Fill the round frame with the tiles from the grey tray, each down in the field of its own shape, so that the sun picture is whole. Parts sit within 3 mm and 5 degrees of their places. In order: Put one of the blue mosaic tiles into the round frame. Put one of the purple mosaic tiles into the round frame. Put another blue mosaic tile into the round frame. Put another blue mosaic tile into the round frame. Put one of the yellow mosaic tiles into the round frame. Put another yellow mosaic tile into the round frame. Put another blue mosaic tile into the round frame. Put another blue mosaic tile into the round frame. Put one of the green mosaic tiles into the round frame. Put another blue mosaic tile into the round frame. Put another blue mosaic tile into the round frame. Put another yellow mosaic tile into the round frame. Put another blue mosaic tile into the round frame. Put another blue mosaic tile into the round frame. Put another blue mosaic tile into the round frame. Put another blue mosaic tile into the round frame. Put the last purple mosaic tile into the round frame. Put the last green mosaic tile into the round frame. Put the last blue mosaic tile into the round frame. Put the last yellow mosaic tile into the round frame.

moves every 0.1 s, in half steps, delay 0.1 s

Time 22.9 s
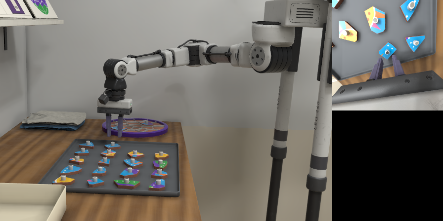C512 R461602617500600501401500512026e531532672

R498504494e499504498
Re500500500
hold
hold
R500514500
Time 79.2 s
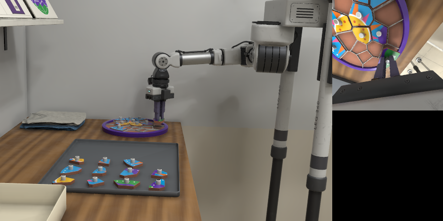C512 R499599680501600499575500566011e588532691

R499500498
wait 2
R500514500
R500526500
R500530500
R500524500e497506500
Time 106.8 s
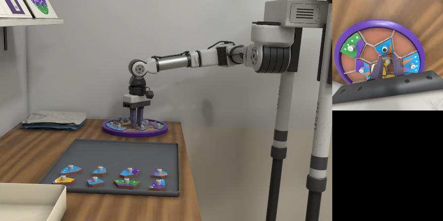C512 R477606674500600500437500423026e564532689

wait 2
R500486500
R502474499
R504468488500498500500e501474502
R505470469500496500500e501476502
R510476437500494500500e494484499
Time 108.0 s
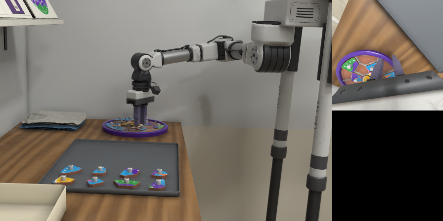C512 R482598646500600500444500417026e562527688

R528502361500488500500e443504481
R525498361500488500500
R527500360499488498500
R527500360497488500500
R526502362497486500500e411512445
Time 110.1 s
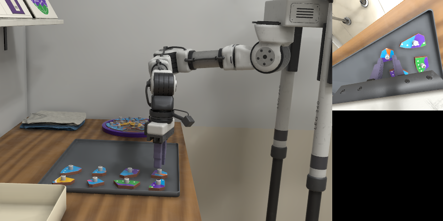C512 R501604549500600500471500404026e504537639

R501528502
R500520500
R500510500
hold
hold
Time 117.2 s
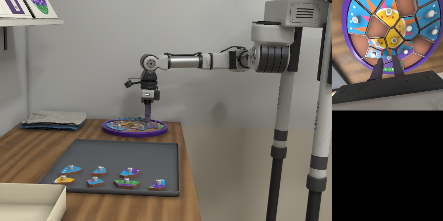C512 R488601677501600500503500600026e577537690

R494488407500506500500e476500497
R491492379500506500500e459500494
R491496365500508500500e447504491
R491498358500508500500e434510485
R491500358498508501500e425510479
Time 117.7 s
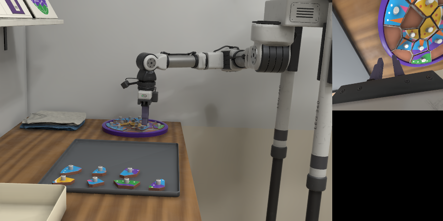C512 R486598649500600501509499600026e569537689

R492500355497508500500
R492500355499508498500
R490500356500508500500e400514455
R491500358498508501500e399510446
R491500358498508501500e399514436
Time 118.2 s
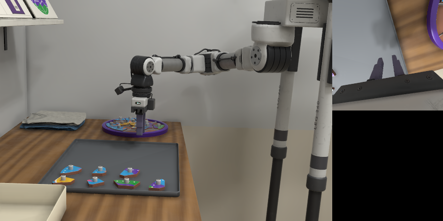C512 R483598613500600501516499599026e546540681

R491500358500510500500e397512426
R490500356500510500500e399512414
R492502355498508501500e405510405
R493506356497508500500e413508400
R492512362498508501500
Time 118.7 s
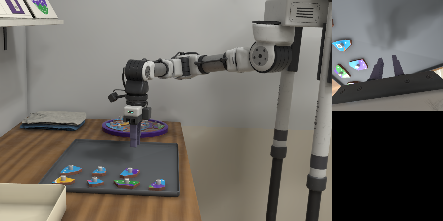C512 R481598576500600501524499597026e520543661

R491518379500506500500
R494520404500506500500
R496518435
R497514461498502501500
R497508482
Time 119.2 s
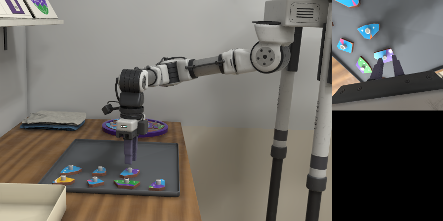C512 R480603551501600501529498596026e506546638

hold
hold
hold
R498514501
R498528501e502504503
R501530502e503508500
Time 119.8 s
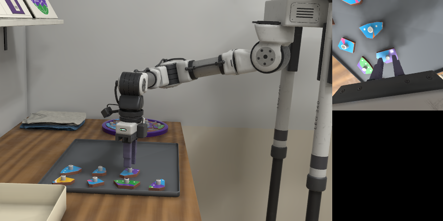C512 R480605550500600501529499596026e505548636

R501520502e502506499
R500510500
hold
hold
R500500500500500500475
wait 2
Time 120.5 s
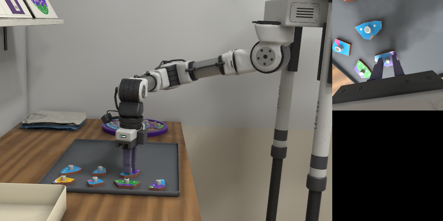C512 R480609550500600501529499596026e506549636

hold
hold
hold
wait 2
R500486500
R500470503
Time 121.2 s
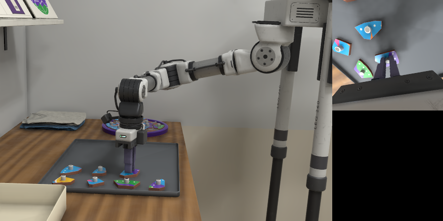C512 R480609550500600501529499596012e506549636

R500458514
R502458530500502500500
R503464561500506500500
R504472590500508500500e538486576
R506484617500510500500e559488598
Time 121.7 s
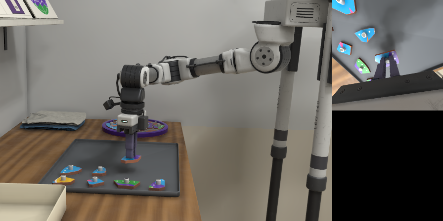C512 R480599559500600501531500595012e508546642

R507492632500510500500e574488607
R507498639502510499500
R505498640502510499500
R505500640502512499500e595496585
R507500639500512500500e599492575
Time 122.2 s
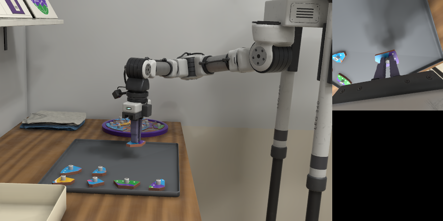C512 R482597592500600500540500592012e527544667

R507500639500512500500e599490565
R507500639502510499500e594490554
R507500639502510499500e594490547
R507500639500512500500e590492538
R505498640500512500500e581492529
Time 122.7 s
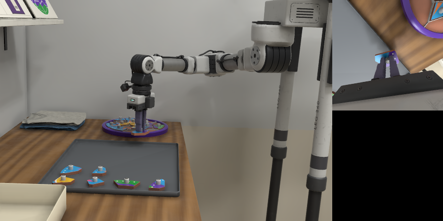C512 R483597628500600500549500587012e552542683

R505500640502512499500e572488523
R507500639502510499500e563490517
R507500639500510500500e558492513
R507498639500510500500e548490510
R507498639501512502500e537486508
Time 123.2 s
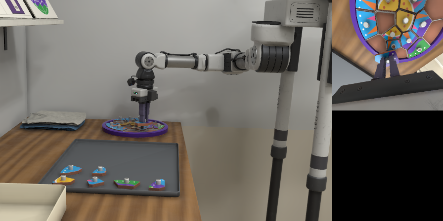C512 R485598664501600499557500582012e570540689

R507500639503512500500e528492505
R507502636503512500500e517494503
R506504617500510500500e506496501
R504506593500506500500e500498500
R501506560503504500500e496494501
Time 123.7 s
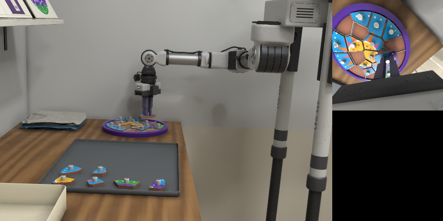C512 R487598697501600499565500576012e576538690

R499504537503502500500
R500502517
hold
hold
hold
R500514500500502500500
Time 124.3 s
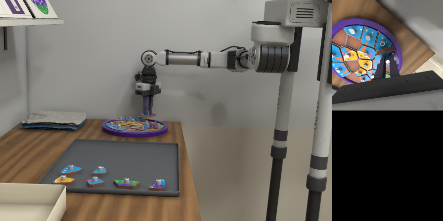C512 R487599704500600500565500576012e576537690

R501528502500504500500
R501532502
R500524500
R500518500
R500514500
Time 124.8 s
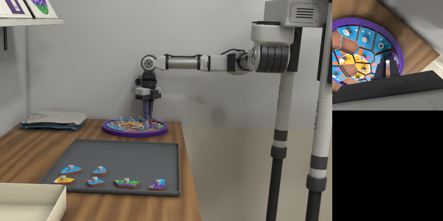C512 R487604704500600500567500574012e576540690

R500508500
R500504500
R500502500
hold
hold
R500502500500500500514
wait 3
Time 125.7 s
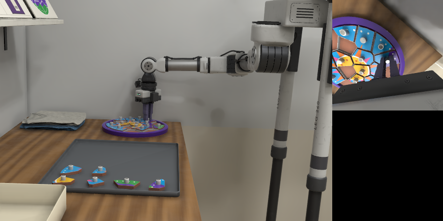C512 R487606704501600500567499575012e575541689

hold
hold
hold
hold
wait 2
R500486500
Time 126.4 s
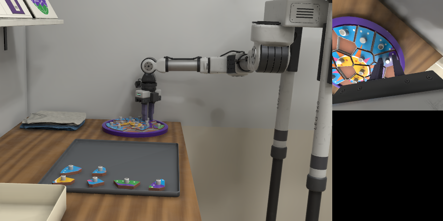C512 R487606704501600500567499575026e576542689

R500474497
R498468487500498500500
R493470469
R488476438500496500500e494486502
R483482409500492500500e490492500
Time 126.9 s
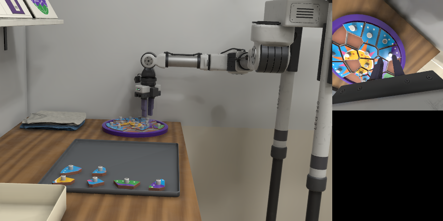C512 R486600700500600500566499575026e576539690

R479488383500490500500e479498498
R475494369500490500500e467506494
R473500360499488498500e455506492
R473500360497488500500e446504489
R473500360497488500500e438508485
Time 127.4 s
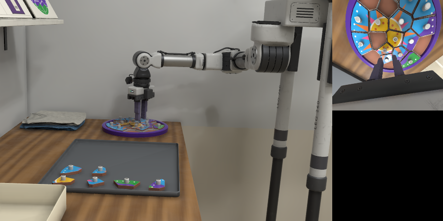C512 R480598668501600501559499581026e569539689

R474500362498490501500e433506481
R473500360500490500500
R474500362500488500500
R473500360500488500500e415510462
R474500362498488501500e408502452
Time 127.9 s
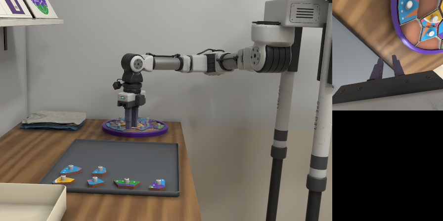C512 R474598633501600501550499586026e551541683

R473500360498488501500e409504446
R474500362500488500500e407504436
R474500362500490500500e408506428
R476500361500490500500e410500419
R475500359498488501500e414500411
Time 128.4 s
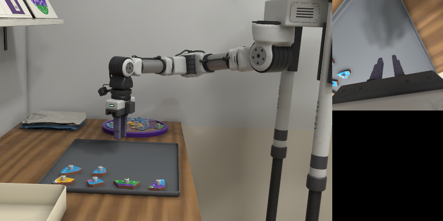C512 R467598597500600501542499591026e527542668

R473500360498488501500e419498405
R474506362498488501500e427502399
R475512366500490500500e435502392
R478518384500490500500
R481520406498492501500
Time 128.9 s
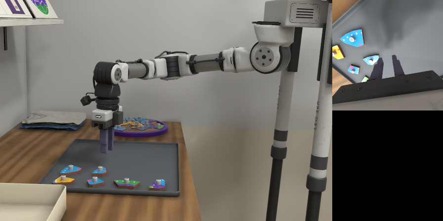C512 R461600562501600501532498595026e507542643

R488518438
R493514461498498501500
R496508483
hold
hold
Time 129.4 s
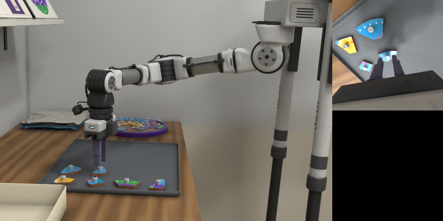C512 R458603550500600501529499596026e502544629

hold
hold
R500514500
R500528503
R500532503
R500522500e500506497
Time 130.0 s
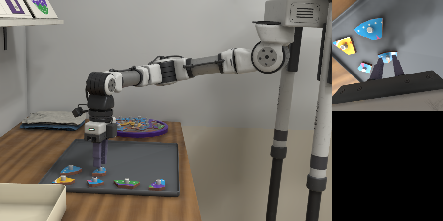C512 R458606550500600501529499596026e502545629

Re499498498
R500502500
hold
R500500500500500500474
hold
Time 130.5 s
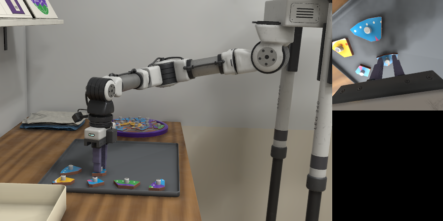C512 R458609550500600501529499596026e502546629

hold
hold
hold
hold
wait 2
R500486500
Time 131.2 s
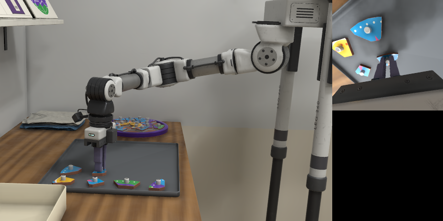C512 R458609550500600501529499596012e502546629

R500470503
R499458516
R498456533
R497462563e515480550
R495472594e528482571
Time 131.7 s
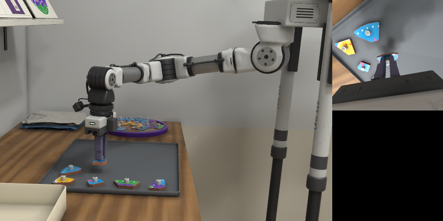C512 R458600555500600500529500596012e503543632

R493484619e542490588
R492492635e551496591
R492498642e557496589
R493498644e560494583
R492500642e564494577
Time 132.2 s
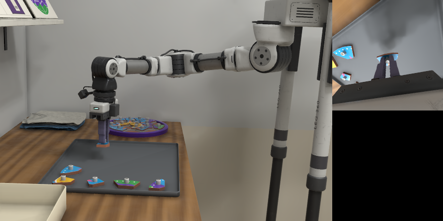C512 R456597587500600500529500596012e513541653

R492500642e561494567
R492500642502502499500e561494560
R492498642e558494552
R492500642e552494544
R492500642e552492539
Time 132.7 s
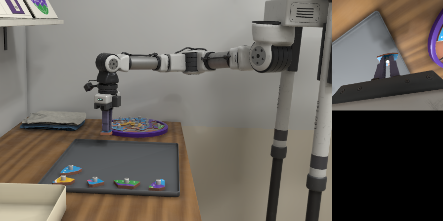C512 R454597623501600500530500595012e529539670

R493500644e544492532
R493500644e538488527
R492500642e531492520
R492500642501502502500e523490516
R493502641e514494510
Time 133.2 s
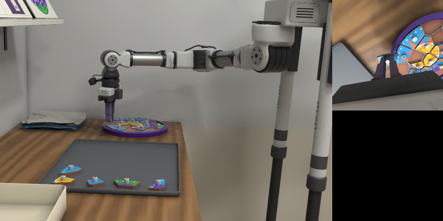C512 R452597660501600500530500595012e540537678

R494502638e505496504
R495504618e492492499
R495506594
R495506562
R497504538
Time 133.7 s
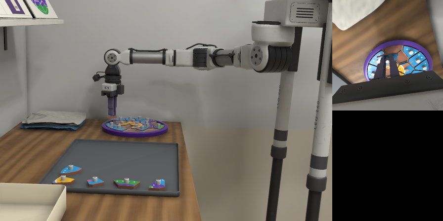C512 R451598690501600500531500595012e540535679

R498502518
hold
hold
hold
hold
R500514500
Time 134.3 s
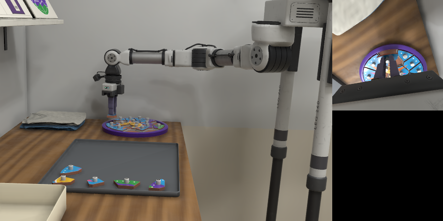C512 R451599693500600500531499595012e539536678

R500528500
R500532500
R500524500
R500518500
R500514500
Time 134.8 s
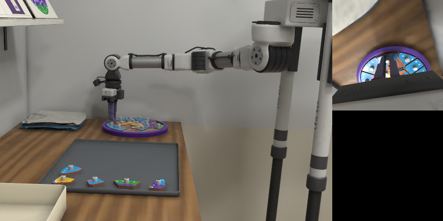C512 R451604694500600500531500595012e539539677

R500510500
R500506500
hold
hold
R500500500500500500514
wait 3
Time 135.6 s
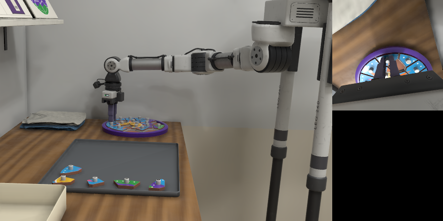C512 R451606694500600500531500595012e539540677

hold
hold
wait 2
R500488500
R500474497
R500468486500504500500
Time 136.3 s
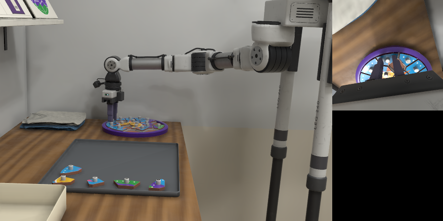C512 R451605694500600500531499595026e539540677

R497472468500506500500e503482505
R493476437500510500500
R489480408500516500500
R489490379499520498500e490502492
R487496365499524498500e481504487
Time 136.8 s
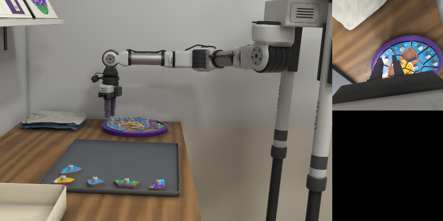C512 R449598675500600501541499591026e539537678

R487498358500524500500e473504482
R487500358500524500500e466510475
R487500358500524500500e456508468
R487500358497524500500e452508463
R487500358497524500500e448508456
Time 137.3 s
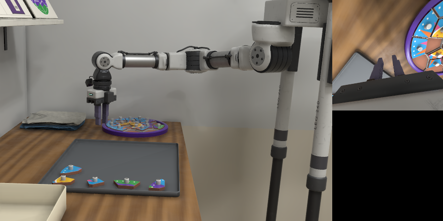C512 R446598643500600501558499581026e532538673

R485500357498524501500e446508450
R485500357500524500500e443506442
R488500357500524500500e440504435
R487500358500526500500e444506430
R487500358498526501500e443506422
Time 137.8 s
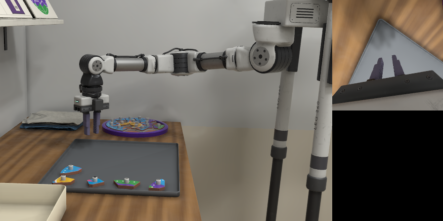C512 R442598606501600501574499567026e518540659

R485500357498524501500e446506416
R485500357500524500500e446500406
R487506358500524500500e452502399
R487512363498524501500e457502396
R490518380498520501500
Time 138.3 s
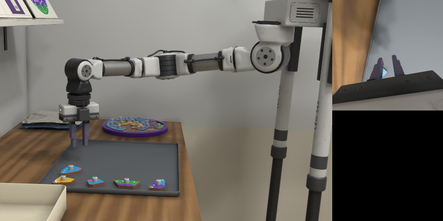C512 R439599570501600501587499549026e503540636

R491520404500516500500
R494518436500510500500
R495514462498506501500
R499508484
hold
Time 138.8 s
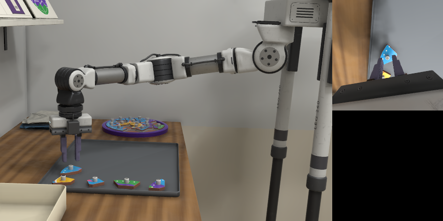C512 R437603551501600501592499539026e498542617

R499500498
hold
hold
R501514502
R501528502
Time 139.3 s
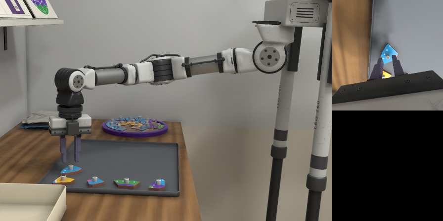C512 R437603551500600500592500539026e498543617

R501532502
R500522500
Re499498498
hold
hold
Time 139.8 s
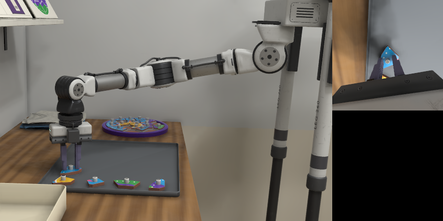C512 R437609551500600500592499539026e499545616

R500502500500500500474
hold
hold
hold
hold
